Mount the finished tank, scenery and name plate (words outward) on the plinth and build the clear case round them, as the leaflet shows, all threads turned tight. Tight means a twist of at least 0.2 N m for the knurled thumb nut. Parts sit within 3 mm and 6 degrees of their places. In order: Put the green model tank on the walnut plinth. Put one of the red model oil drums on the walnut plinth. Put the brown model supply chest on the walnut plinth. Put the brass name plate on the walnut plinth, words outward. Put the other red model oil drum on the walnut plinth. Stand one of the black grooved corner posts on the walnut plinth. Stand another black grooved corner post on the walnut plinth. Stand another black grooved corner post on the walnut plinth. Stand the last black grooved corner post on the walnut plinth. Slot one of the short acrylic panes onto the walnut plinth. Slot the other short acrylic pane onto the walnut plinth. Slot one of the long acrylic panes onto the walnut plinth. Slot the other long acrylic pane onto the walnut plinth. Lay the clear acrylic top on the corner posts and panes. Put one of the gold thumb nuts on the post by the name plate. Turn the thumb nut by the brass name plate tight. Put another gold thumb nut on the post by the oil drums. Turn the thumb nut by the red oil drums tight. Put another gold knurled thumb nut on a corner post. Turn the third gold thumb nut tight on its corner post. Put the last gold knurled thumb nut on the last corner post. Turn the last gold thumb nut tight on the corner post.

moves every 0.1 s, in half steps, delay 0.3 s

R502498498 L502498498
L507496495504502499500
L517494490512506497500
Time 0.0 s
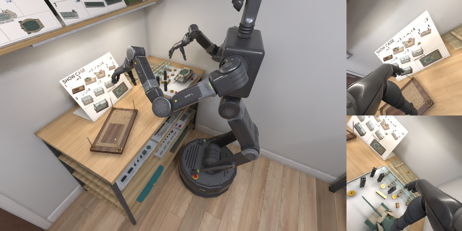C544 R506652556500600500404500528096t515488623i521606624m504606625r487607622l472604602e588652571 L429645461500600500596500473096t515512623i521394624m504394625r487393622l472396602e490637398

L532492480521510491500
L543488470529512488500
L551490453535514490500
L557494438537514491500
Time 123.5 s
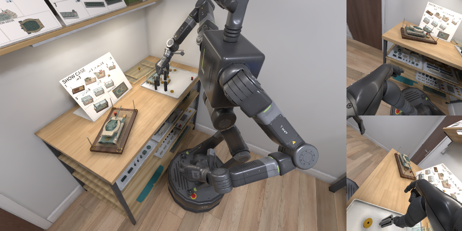C544 R481667516495599489439488422049t515503624i515591625m506544574r490540566l478539560e547568559 L524690356511566574598479504096t515512623i521394624m504394625r487393622l472396602e615639338

R519530590507474491500
R514562567505480493500
R507592537503488496500
R500604514
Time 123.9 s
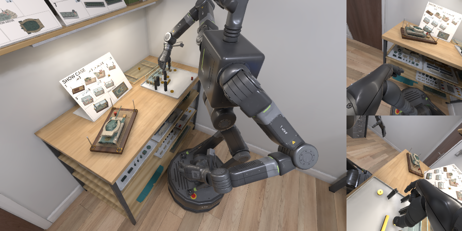C544 R486667539504600494457496410049t515503624i515591625m506544574r490540566l478539560e546568559 L524690356511566574598479504096t515512623i521394624m504394625r487393622l472396602e615639338

R498592498
R499568496
R499534496502500500500
R499512496
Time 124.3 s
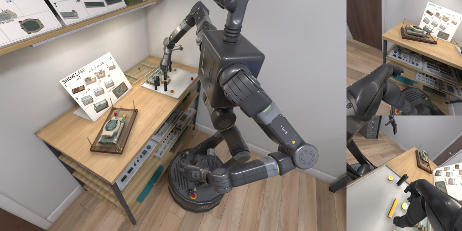C544 R488686548508600496465499406049t515503624i515591625m506544574r490540566l478539560e537582562 L524690356511566574598479504096t515512623i521394624m504394625r487393622l472396602e615639338

hold
R498498498
hold
hold
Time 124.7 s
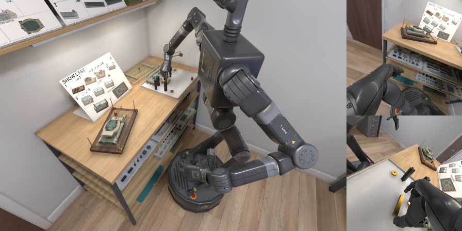C544 R489693548508600497465500406049t515503624i515591625m506544574r490540566l478539560e535585562 L524690356511566574598479504096t515512623i521394624m504394625r487393622l472396602e615639338

hold
R496496497
hold
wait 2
R498512496
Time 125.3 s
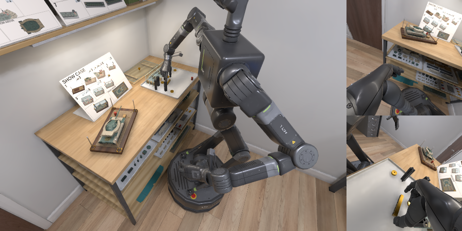C544 R488693548508600497465500406049t515503624i515591625m506544574r490540566l478539560e535585562 L524690356511566574598479504096t515512623i521394624m504394625r487393622l472396602e615639338

R497524494
R498530496
R498524498
R500514498
R500504498
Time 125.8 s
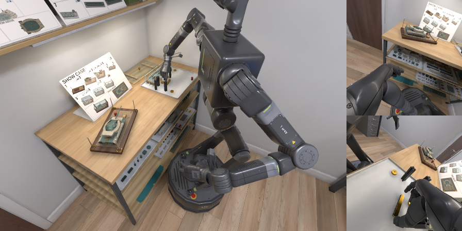C544 R488696547508600497465500406049t515503624i515591625m506544574r490540566l478539560e533588562 L524690356511566574598479504096t515512623i521394624m504394625r487393622l472396602e615639338

hold
hold
hold
Rt500503500i500496500
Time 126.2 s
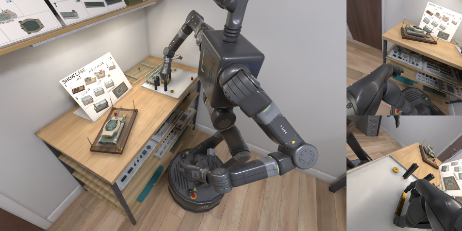C544 R488699548508600497465500406049t515503624i515591625m506544574r490540566l478539560e532589561 L524690356511566574598479504096t515512623i521394624m504394625r487393622l472396602e615639338

Rt500505500i500494500
Rt500505500i500494500
Rt500505500i500494500
Rt500506500i500494500
Rt501518499i501483499m500500497r500500497l501500498
Rt501529497i502472496
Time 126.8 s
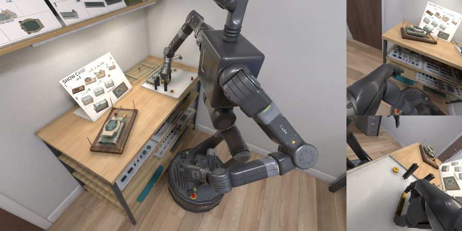C544 R488699547508600497465500406043t515506624i515585625m506544574r490540566l478539560e532589561 L524690356511566574598479504096t515512623i521394624m504394625r487393622l472396602e615639338

Rt502532496i503469495m500500497r500500497l501500497
Rt502533495i503468494m500500497r500500497l501500497
Rm500500497r500500497
Rm500500497r500500497l500500498
Rm500500497r500500497l500500498
hold
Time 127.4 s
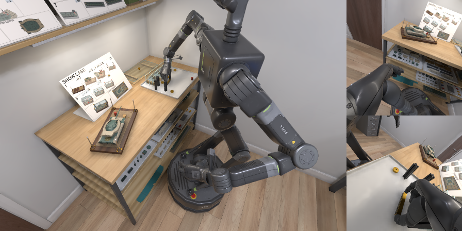C544 R488699547508600497465500406041t515507624i515584625m506544571r490540563l479539557e532589561 L524690356511566574598479504096t515512623i521394624m504394625r487393622l472396602e615639338

Rm500500497r500501497l500501498
R498492498
R498484498m501500497r500501498l500501498
R498456498
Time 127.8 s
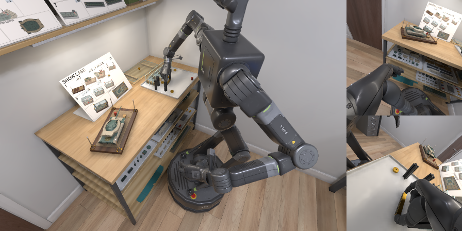C544 R488699547508600497465500406041t515508624i515584625m506544567r490540559l479540554e532589561 L524690356511566574598479504096t515512623i521394624m504394625r487393622l472396602e615639338

R500420498
R498392498m500501499r500501499l500501499
R500384498
R490390485
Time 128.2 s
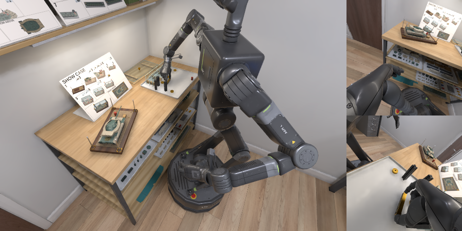C544 R488695547508600497466500406041t515508624i515584625m507544564r490541557l478541552e534587562 L524690356511566574598479504096t515512623i521394624m504394625r487393622l472396602e615639338

R477408463500496498500r499501499e527454491
R462438436500494498500e510484497
R449468416500494500500
R442490405500494500500
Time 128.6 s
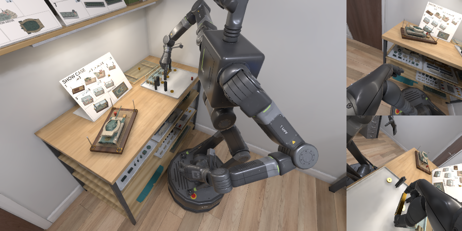C544 R488674547508600497465500406042t515508624i515584625m507545563r490542556l478542551e542572560 L524690356511566574598479504096t515512623i521394624m504394625r487393622l472396602e615639338

R441498401498494500500
R441498399498494500500
R443498398500494502500
R441498399500492502500
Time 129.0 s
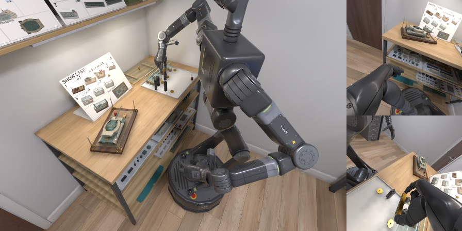C544 R479666532508600498469501405042t515508624i515584625m507545563r490543556l478542551e540573560 L524690356511566574598479504096t515512623i521394624m504394625r487393622l472396602e615639338

R441498399500492502500
R439496399500494502500
R441496399500494500500
R441498401498494500500
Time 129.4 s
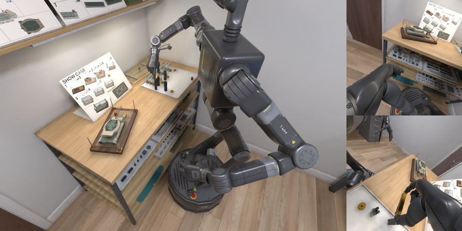C544 R468666512508600498474500403042t515508624i515584625m507545563r490543556l478542551e531585561 L524690356511566574598479504096t515512623i521394624m504394625r487393622l472396602e615639338

R441498399498494502500
R441498399500494502500
R441498399500492502500
R441498401500492500500e415546434
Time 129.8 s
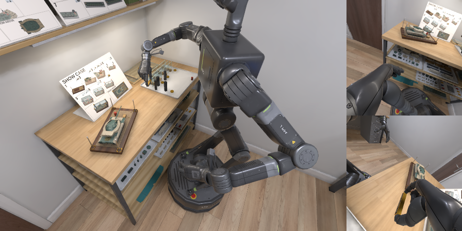C544 R456666492508600498479500402042t515508624i515584625m507545563r490543556l478542551e519606557 L524690356511566574598479504096t515512623i521394624m504394625r487393622l472396602e615639338

R441498401500494500500
R441498401500494502500
R441498401500494502500
R446512408500494502500
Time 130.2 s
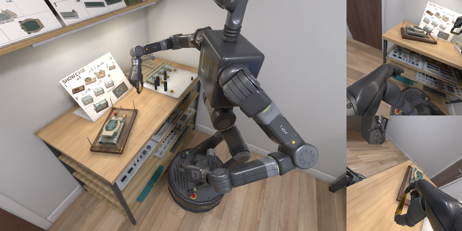C544 R445666472508600498484499401042t515508624i515584625m507545563r490543556l478542551e502619544 L524690356511566574598479504096t515512623i521394624m504394625r487393622l472396602e615639338

R454536421500494502500
R467568444
R483592474
R495598495
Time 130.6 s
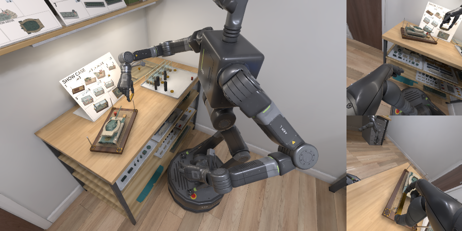C544 R433666452507600499488500401042t515508624i515584625m507545563r490543556l478542551e487625528 L524690356511566574598479504096t515512623i521394624m504394625r487393622l472396602e616639338

R501582504
R501550504
R500522502
R500506500
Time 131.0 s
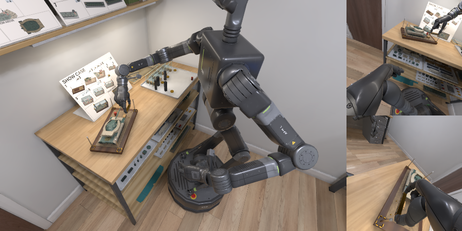C544 R429683445507600499490500401042t515508624i515584625m507545563r490543556l478542551e484631518 L524690356511566575598479504096t515512623i521394624m504394625r487393622l472396602e615639338

hold
hold
hold
hold
